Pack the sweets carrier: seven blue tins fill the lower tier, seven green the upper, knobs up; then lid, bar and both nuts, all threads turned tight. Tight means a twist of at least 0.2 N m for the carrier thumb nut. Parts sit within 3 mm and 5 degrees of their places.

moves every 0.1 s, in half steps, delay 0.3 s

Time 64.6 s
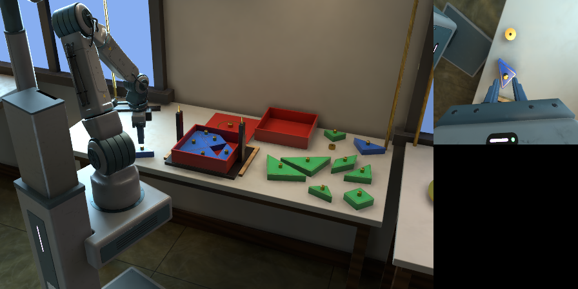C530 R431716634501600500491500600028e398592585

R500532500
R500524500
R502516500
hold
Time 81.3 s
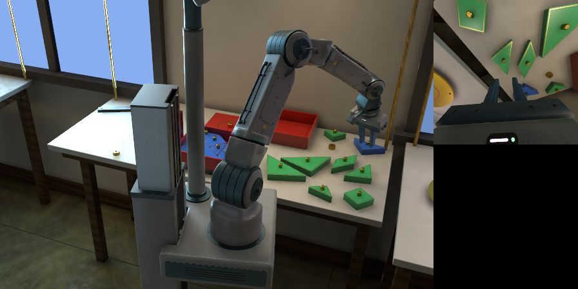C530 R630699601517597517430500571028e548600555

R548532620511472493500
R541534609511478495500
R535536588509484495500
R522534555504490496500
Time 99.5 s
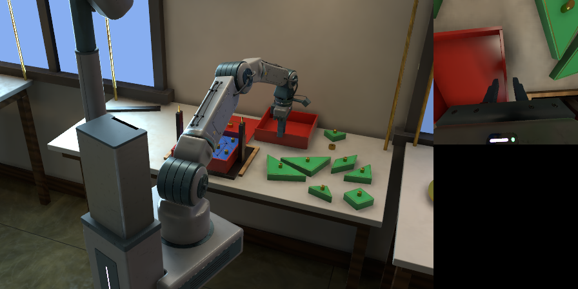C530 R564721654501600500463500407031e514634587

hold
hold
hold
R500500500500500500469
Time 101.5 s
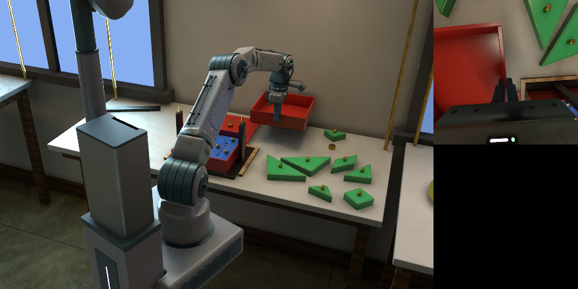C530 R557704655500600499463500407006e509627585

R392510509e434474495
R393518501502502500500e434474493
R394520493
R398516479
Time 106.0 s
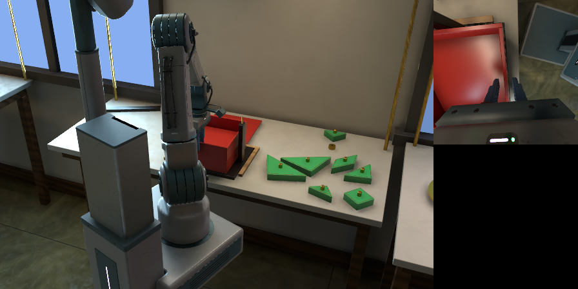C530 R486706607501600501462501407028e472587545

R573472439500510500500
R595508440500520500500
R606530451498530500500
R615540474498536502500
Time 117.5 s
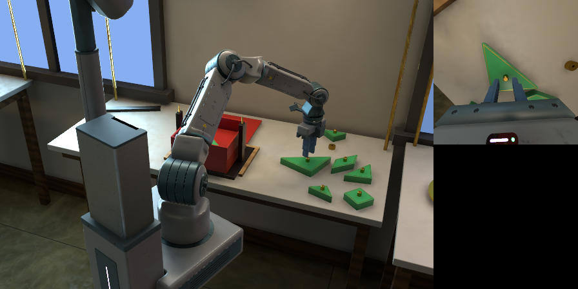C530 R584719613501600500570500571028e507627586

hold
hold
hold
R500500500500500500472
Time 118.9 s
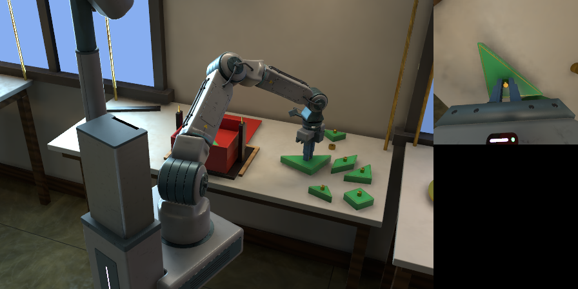C530 R584722614501600500570500571013e507628587

R425400540e437454483
R406426552e429464488
R393448557e426474492
R385468560e426482494
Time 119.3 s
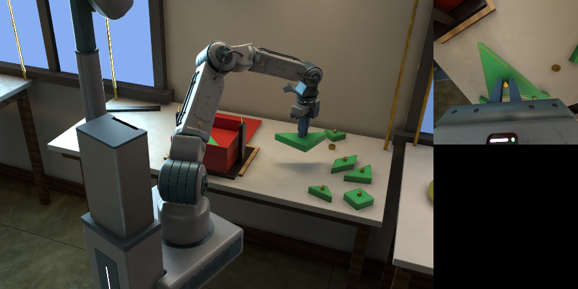C530 R576699618501600500570499571013e500619583

R381478562500496500500e428488494
R377484559500478500500e433488491
R376486553500460502500e439486486
R375484543500444502500
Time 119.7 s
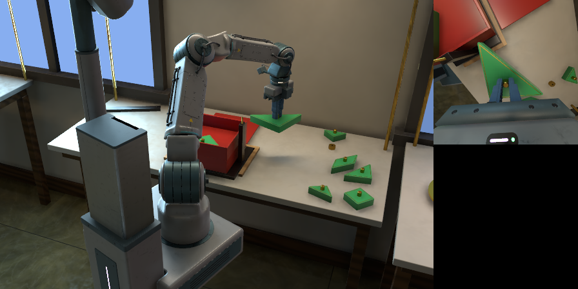C530 R552689632501600500570499572013e484612581

R372484535500432500500
R367484520500426500500
R367484504500426502500
R367488484500428502500
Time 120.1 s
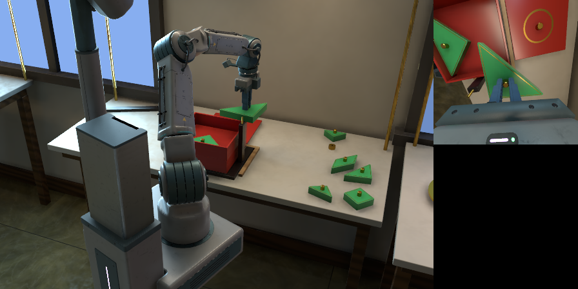C530 R525686643501600500542500591013e470609578

R372494470500432500500e456464439
R387514468500444500500e461474452
R408532474500458502500e471486469
R447542486500476502500
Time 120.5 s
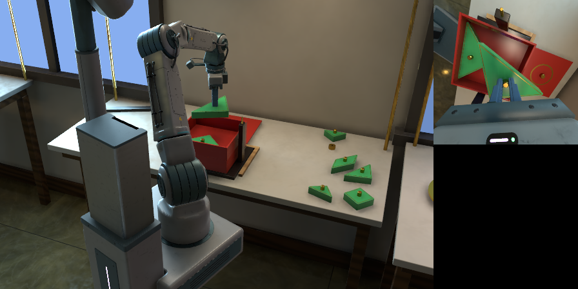C530 R496683643500600500488500599013e460602568

R481538494
R498524498500498500500
hold
hold
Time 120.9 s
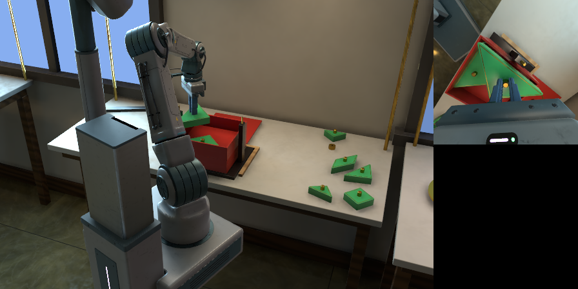C530 R480690638500600501462500593013e453598561

hold
R502504500
R502510500500502500500
R502522500
R500530500
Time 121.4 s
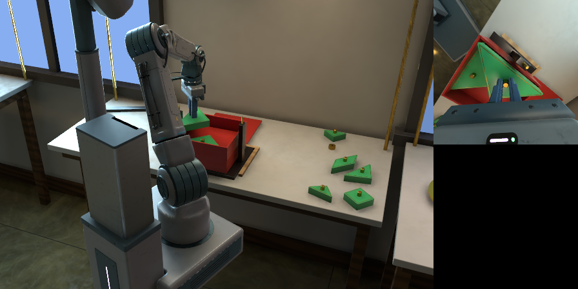C530 R480692638500600500462500592013e453599561

R500532500
R500528498
R498526496
R496526496
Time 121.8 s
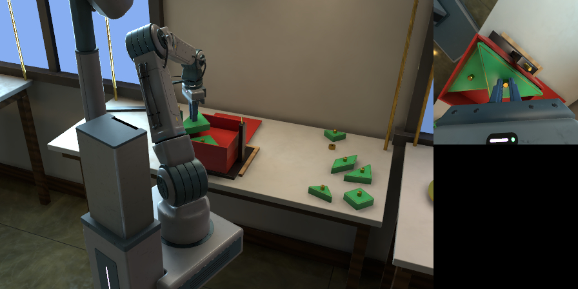C530 R480697638500600500463500593013e453600563

R496524498
R498520498
R498514498
R498508498
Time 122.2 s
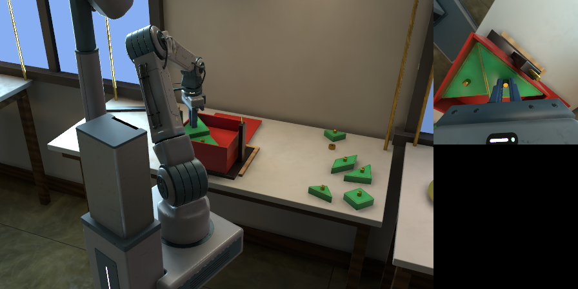C530 R480703638500600500462500593013e452602565

hold
R500500500
hold
hold
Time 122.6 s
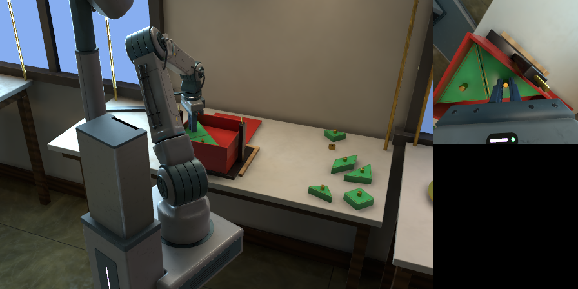C530 R479707637500600500462500593013e452603566

R500500500500500500515
hold
hold
hold
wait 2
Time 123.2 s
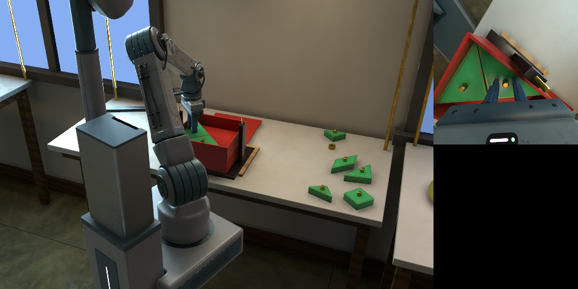C530 R479707637500600500462500593028e452603566

R504476500
R512450503
R546440505
R584448509
R615466512e546504523
R631486512e553516536
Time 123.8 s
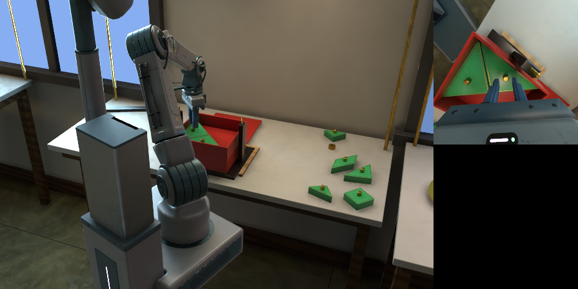C530 R481700638500600501462500593028e453601565

R638504509e562522541
R638510503500498500500e568524539
R638512490e569522533
R637512482
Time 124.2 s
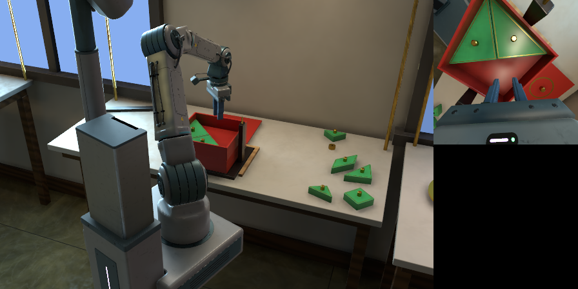C530 R507694640500600500462500593028e462602569

R636512472
R632512466
R631512460
R630510453500498498500
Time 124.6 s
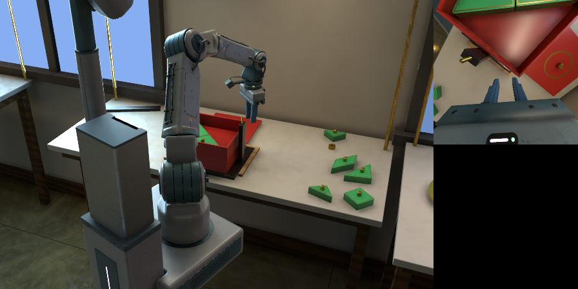C530 R537697637500600500462500592028e478607576

R628510447e576526504
R626512445e576530502
R624512445e583532497
R625512441e588534489
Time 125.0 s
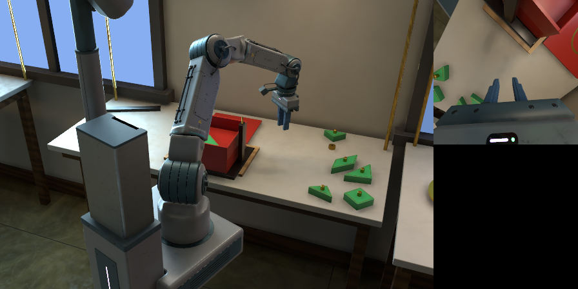C530 R565699627500600500461500592028e495611578

R623512439500498500500e590540485
R623512441e592546482
R623516441e595554476
R621524440e598564470
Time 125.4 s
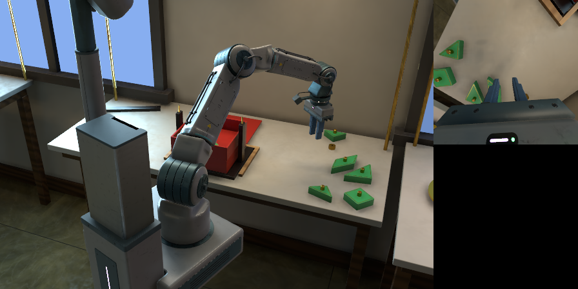C530 R592702614500600499460501592028e513618577

R612538446e590574467
R593550454
R557552472
R523544488
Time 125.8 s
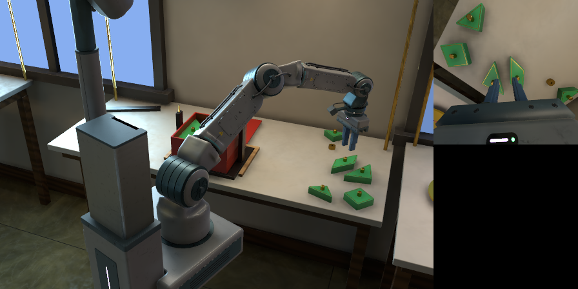C530 R618706601500600499460501592028e534630572

R504524500
hold
hold
hold
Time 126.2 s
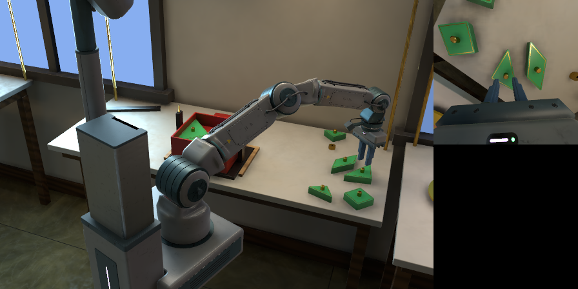C530 R629716596500600499460501592028e547643567

hold
R500512498
R500526498
R500536498
R500534500
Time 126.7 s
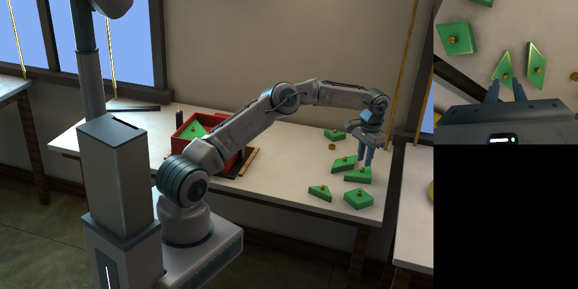C530 R629717596501600499460501592028e546643567

R500526500
R500516500
R500506500
hold
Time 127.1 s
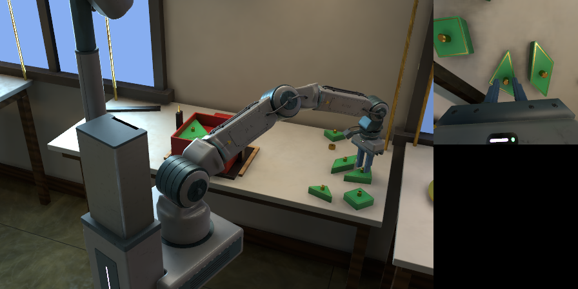C530 R629724596500600499460501592028e547646568

hold
R500500500502498500472
hold
R500498500500500500500
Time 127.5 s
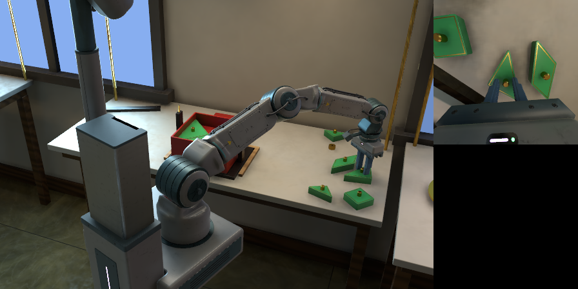C530 R629725595500600499460501592028e547647568

hold
R500500500
hold
hold
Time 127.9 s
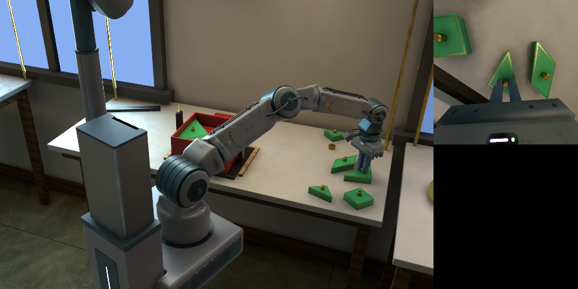C530 R629725596500600500459500591013e547646568

R498474502
R493448505
R474420519
R448408537
R420418556
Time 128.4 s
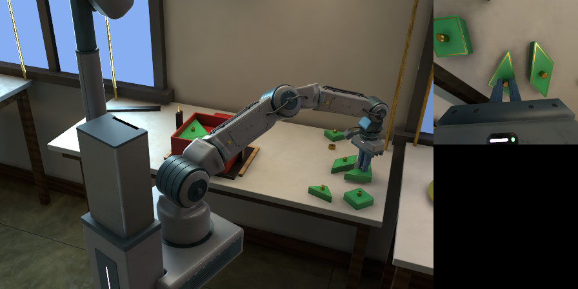C530 R629722596500600500459500591013e547646568

R402438568e420442536
R398450574e418452536
R396452573e421456528
R396452569e423460522
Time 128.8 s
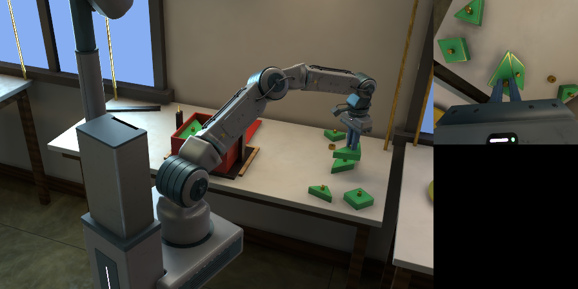C530 R616705605501600500459500591013e537633570

R394454569500498502500
R392454569500488502500
R391452565500474500500
R387452556500454500500
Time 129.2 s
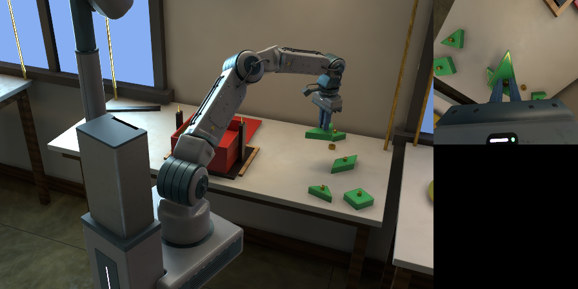C530 R593694621501600500459500591013e519623577

R384450550500436500500
R381452542500424502500
R378452533500418502500e438460479
R375452519500416500500
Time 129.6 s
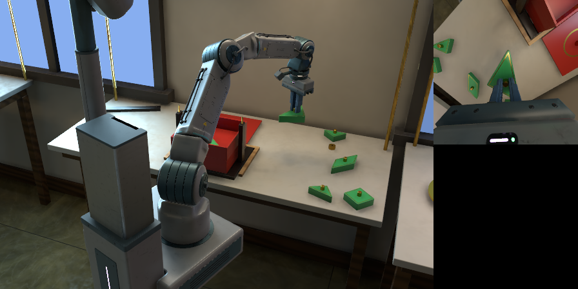C530 R569684635501600500437500578013e505615578

R373454507500418500500
R376460495500424500500
R382472492500432500500
R404506492498446500500
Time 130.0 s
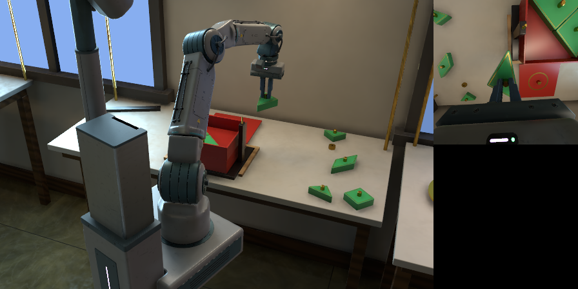C530 R542674642500600500404500527013e491605573

R434546495498462502500
R466584498500478502500
R488600499
R498584498500498500500
